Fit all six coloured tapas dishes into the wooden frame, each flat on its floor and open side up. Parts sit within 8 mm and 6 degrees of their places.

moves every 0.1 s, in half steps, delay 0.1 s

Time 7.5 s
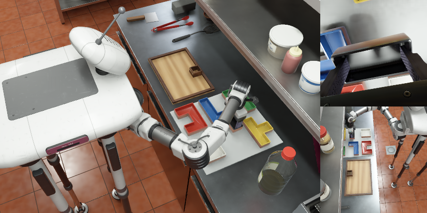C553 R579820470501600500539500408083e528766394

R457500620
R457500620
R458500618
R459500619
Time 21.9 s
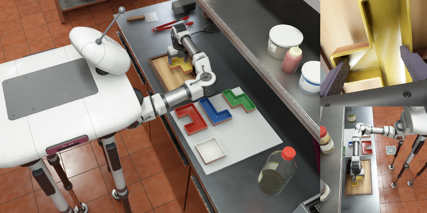C553 R521826571500600501593500537082e546770484

R501514498501500498500
R501522498
R500524500
R502524501
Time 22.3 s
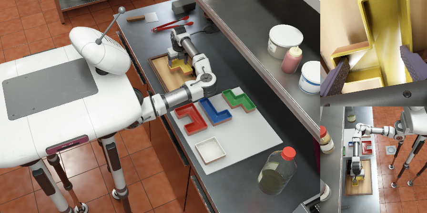C553 R521829570500600501593499537082e546771483

R502522501
R502520501
R502518501e502516501
R502514501
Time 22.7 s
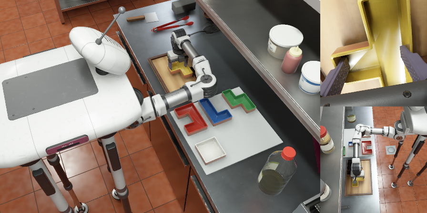C553 R522835571500600501593499537082e546775484

R501512498
R501510498
R500508500
hold
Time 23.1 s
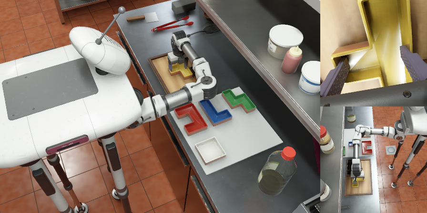C553 R522837570500600501593499537082e547776484

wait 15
R500502500497500501490
R500502500497500501490
R500502500497500501490
hold
hold
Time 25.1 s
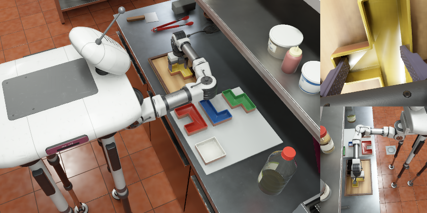C553 R522837571500600501593499537082e547776484

R500500500500498500497
R501492498
R501478498500500500500
R500464500
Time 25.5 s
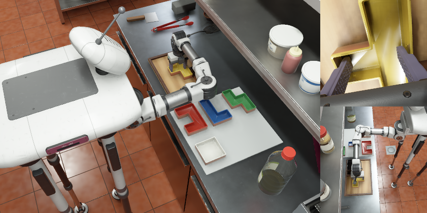C553 R522837571500600501593499538072e547776484

R500448500
R508444496
R520450484
R539462470
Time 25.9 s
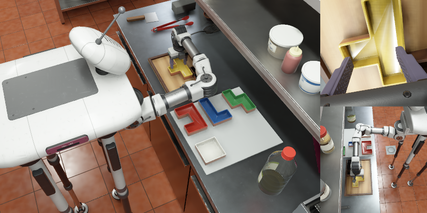C553 R523825570500600501593499537069e546770482

R561474454
R579484442
R589492434498498499500
R594498430
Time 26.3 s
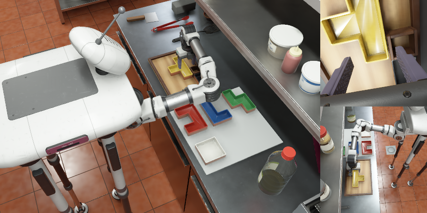C553 R535821561500600501593499537069e549768472

R595500429
R595500429499498502500
R595500429
R595502429
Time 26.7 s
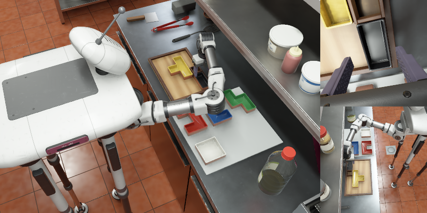C553 R557820543500600500592500539069e551769453

R595502429e499510447
R595502429e499514454
R594502430500498500500
R592506434
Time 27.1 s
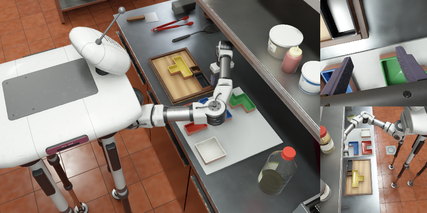C553 R578820528500600500592500539069e551771442

R584514438
R567518449
R548516464498500499500
R528512480
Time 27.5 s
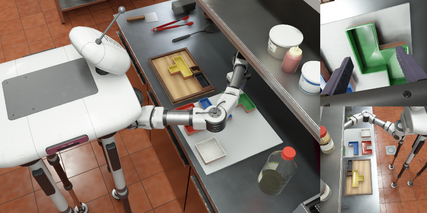C553 R595823515500600500592500540069e550773438

R513506492
hold
hold
hold
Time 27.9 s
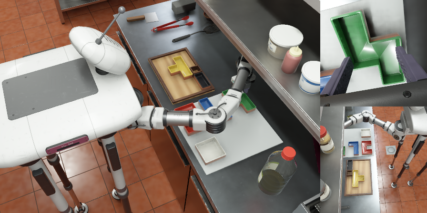C553 R597824514500600499592500540069e550774437

hold
R502516489
R504534479503500499500
R504546483
R502544494
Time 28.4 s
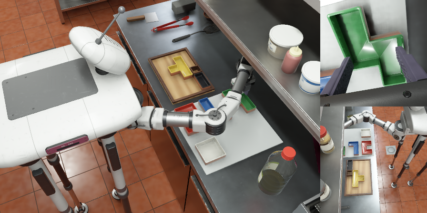C553 R598828511501600500592499540069e550776435

R500536500
R500528500500500500520
R500516500
R500506500
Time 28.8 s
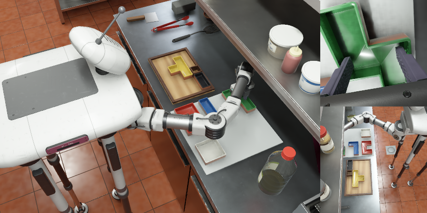C553 R598836511501600500592499540069e550780434

R500502500
hold
hold
R500498500
R500486500
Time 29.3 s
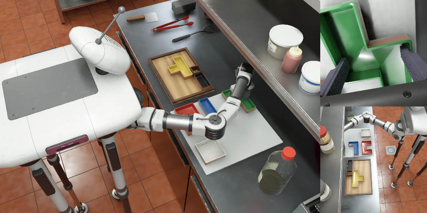C553 R598837511501600500592499540083e550780434

R500470500
R500452500
R497442501
R485446509
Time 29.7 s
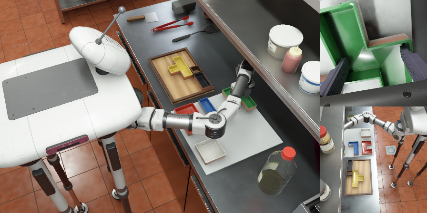C553 R598830511501600500592499540083e550775434

R467456517
R441468528
R420476538
R404486547500502500500
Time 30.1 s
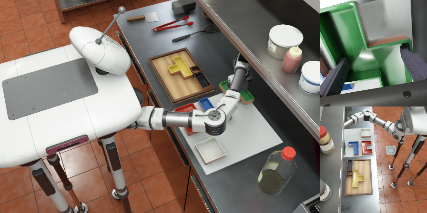C553 R588821515501600500592499540083e550771434

R395494550
R394498552
R394500552
R394500552
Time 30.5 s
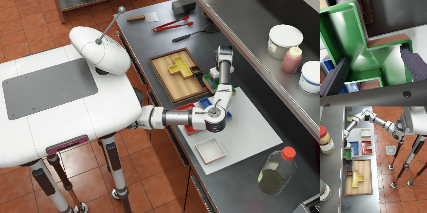C553 R569820525501600500592499539083e550770437

R394498552
R394498552500502500500e505498551
R394498552
R394502552
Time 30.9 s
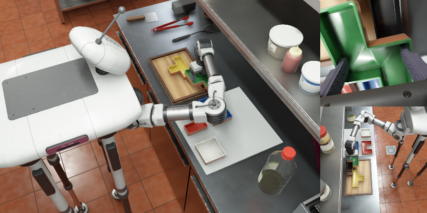C553 R546820536501600500592499539083e551768447

R395504550
R403512546
R415520542
R437522530502502501500
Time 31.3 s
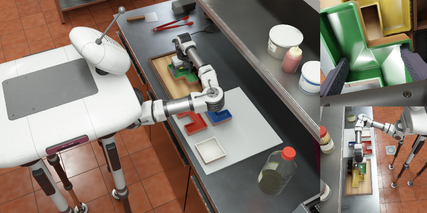C553 R523822547501600500592499538083e550767462

R459518518
R482510509
hold
hold
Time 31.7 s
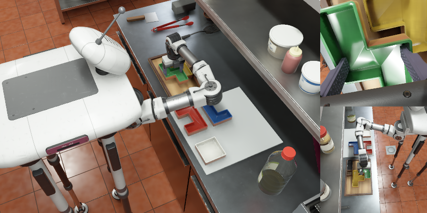C553 R514826552501600501593499537083e549768469

hold
hold
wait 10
R498506499497500501500
R500512500
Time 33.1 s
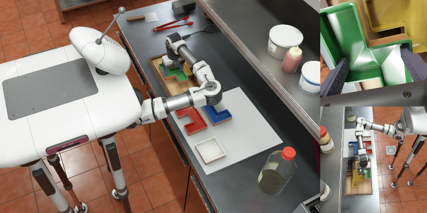C553 R514826552500600501593499537083e549768469

R500518500
R500522500
R502524501
R502524504
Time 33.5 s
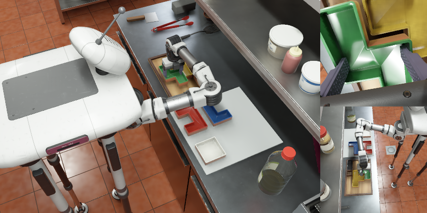C553 R514831552500600500593500537083e550770470

R503522502
R502518501
R500514500
R498512499
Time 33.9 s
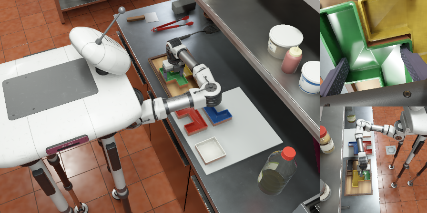C553 R514835553500600500593500537083e550772471

R498510499
R500508500
hold
hold
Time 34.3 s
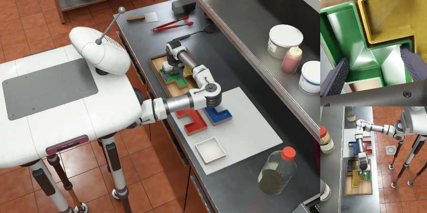C553 R514837553500600500593500537083e550773470

hold
hold
hold
hold
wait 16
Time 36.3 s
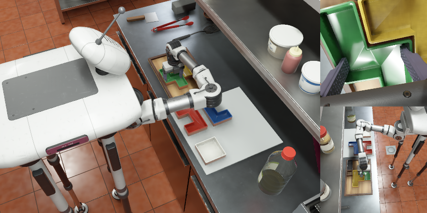C553 R514837553500600500593500538083e550773470

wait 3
R500502500500500500490
R500502500500500500490
R500502500499500502490
hold
R500500500500500500496
hold
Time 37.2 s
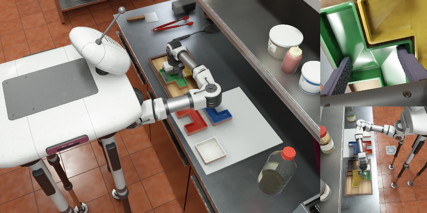C553 R514837553499600500593501537069e550774470

R500496500
R500484500
R500468500
R500452500
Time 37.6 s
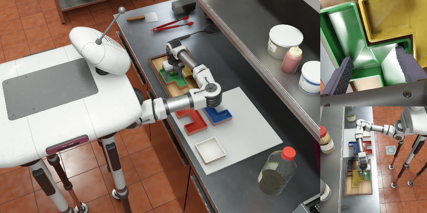C553 R514835553500600500593500538069e550773470

R501446496
R507450483
R514460464498498499460
R526470436498498499460
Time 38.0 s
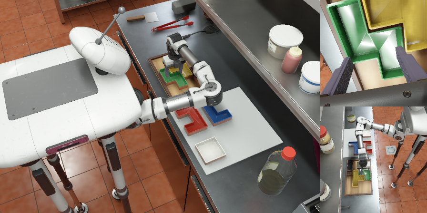C553 R515824550500600500593500538069e550767468

R534480412500500500460e507500402
R541490398502500501460e502510384
R543498392499498502461e495512377
R544500390e486514373
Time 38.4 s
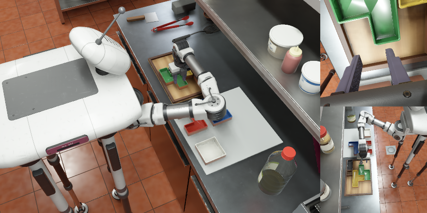C553 R523820531500600501592500538032e551767448

R544500390500498500500
R544502390
R543504392
R538510398497498501500
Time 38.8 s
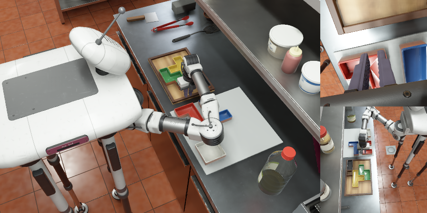C553 R533821504500600501592500540015e543771414

R533516414
R525518437
R516514461
R507508483
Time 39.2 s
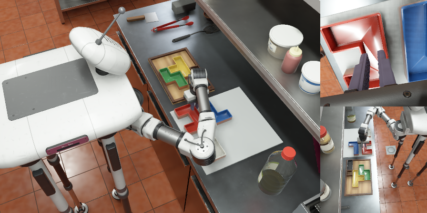C553 R539824489500600500591500540015e535775400

hold
R500500500
hold
R501504498
R505520489501500498500
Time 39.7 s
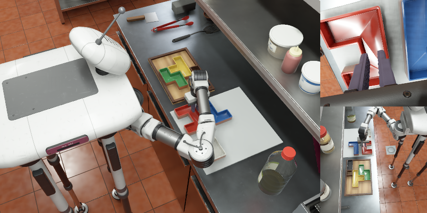C553 R539824488500600500592500540015e534775399

R508536481
R505544484
R501544496502502501500
R500536500
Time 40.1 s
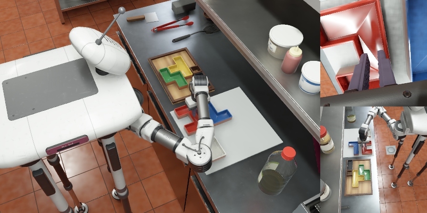C553 R540831486501600500592499540015e532779396

R500526500500500500520
R500514500e502516501
R499506502e502510504
hold
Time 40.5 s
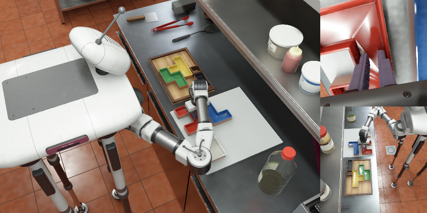C553 R540837486500600500592500540022e532783396

R500502500
hold
R500498500
R500486500
R500468500
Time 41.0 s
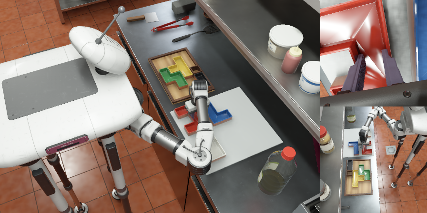C553 R540837486500600500592500540028e532783396

R500448500
R501440503500504500500
R499446512500514500500
R495456526500526500500
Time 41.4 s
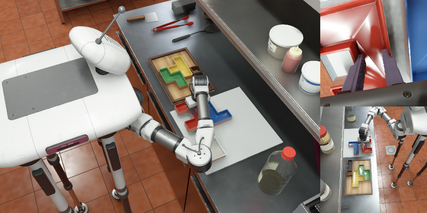C553 R540828486500600501592499539028e532778396

R491468542500544500500
R489478557498562499500
R485488569500574500500
R485496574500578500500
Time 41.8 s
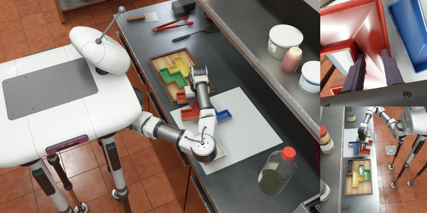C553 R538820497501600500600499501028e539768409

R482498574500580500500
R482500574500580500500
R484502576500580500500
R486506572500578500500
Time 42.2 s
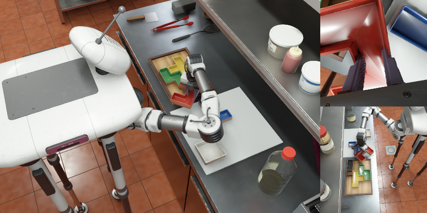C553 R534820513500600500583499445028e545760426

R485512567500572500500
R486520558501564498500
R491522542501546498500
R495518526502528501500
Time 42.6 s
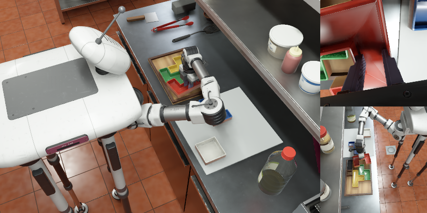C553 R531824527501600499546499411028e547756440

R497510512502514501500
hold
hold
hold
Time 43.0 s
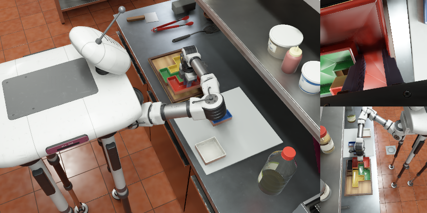C553 R531826529500600500537500407028e547756441

hold
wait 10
R499504502
R499512502502500501500
R499518502
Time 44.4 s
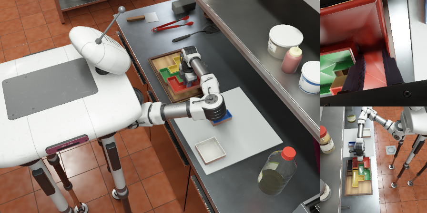C553 R531827529500600500538500407028e547757442

R500522500
R499524502
R499522504
R499520504
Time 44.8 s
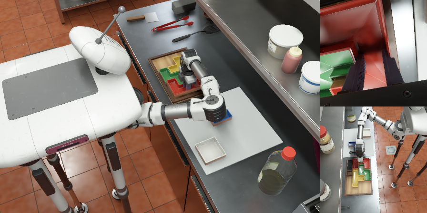C553 R531832529500600500538500407028e548759442

R499518502
R500514500
R501512498
R501510498e502512497
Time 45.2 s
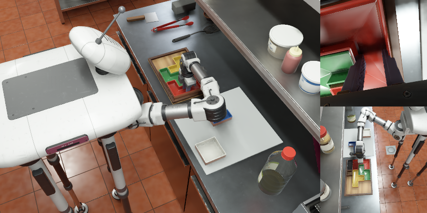C553 R531836530500600500538500407028e549761443

R500506500
R500502500
hold
hold
R500502500500500500500
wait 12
R500502500500500500490
R500502500500500500490
R500502500500500500490
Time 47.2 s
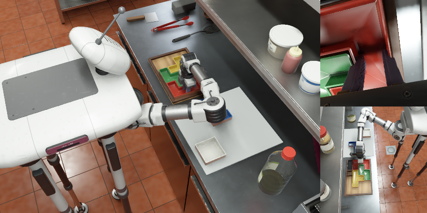C553 R531837530500600501538501407028e549763443

hold
R500500500500500500490
R500500500500500500496
R500492500
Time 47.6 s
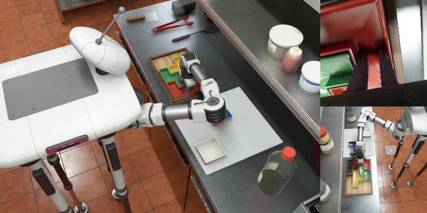C553 R531837530500600501538501407016e549763443

R500476500
R500460500
R500448500
R503446492
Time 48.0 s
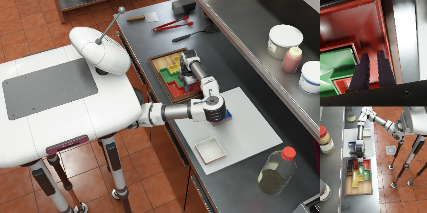C553 R531831530500600501537501407014e549760442

R508454474
R514464449500500500540
R522474423500500500540
R528486403500500500540
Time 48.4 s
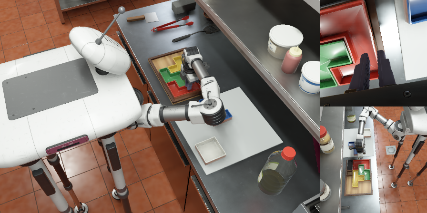C553 R534821519500600501538501407014e544755430

R531494391500500500540e461512385
R532498387499498502540e452518384
R531500384499498502528e442520388
R531500384e434520394
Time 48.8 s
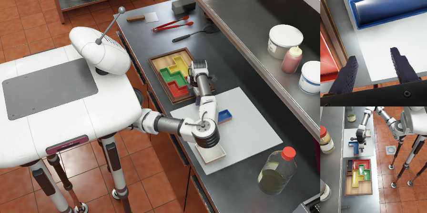C553 R540820498500600501538501408054e537757411

R533502385498500499500e428520402
R533502385
R533500385
R533500385500498500500
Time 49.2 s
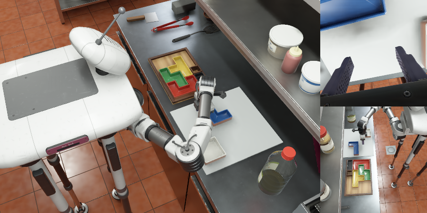C553 R547820470500600501538501408069e517763385

R533502385
R531508391
R527514401
R522518419
